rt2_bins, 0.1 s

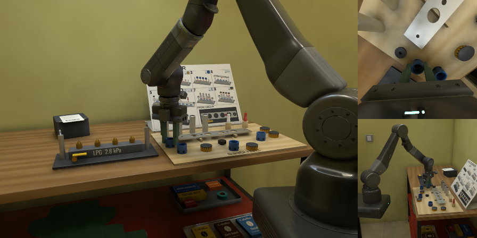R 473 316 32, 0 0 -100, -51 -86 0, 32. Base. Camera -409 337 325, 97 -6 -24, -6 -100 -1

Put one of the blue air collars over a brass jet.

0 129 131 137 128 128 128 255 128 128 128
